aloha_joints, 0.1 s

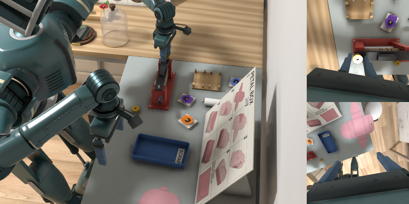R joints 127 55 -97 100 -64 109 -132, 407 -273 367, 0 0 -100, 0 -100 0, 110. L joints 75 84 -80 121 86 -86 31, 354 375 115, 1 0 -100, -9 -100 0, 34. Torso joints 379. Base. Camera 765 -936 1305, -23 65 -73, 95 31 -3
[1.307, 1.471, -1.400, 2.105, 1.497, -1.502, 0.539, 0.31, 2.221, 0.957, -1.697, 1.746, -1.121, 1.901, -2.301, 1.00, 0.379, 0.000, 0.000, 0.000]

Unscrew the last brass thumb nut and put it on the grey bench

[1.288, 1.466, -1.380, 2.104, 1.494, -1.511, -0.007, 0.31, 2.221, 0.957, -1.697, 1.746, -1.121, 1.901, -2.300, 1.00, 0.379, 0.000, 0.000, 0.000]
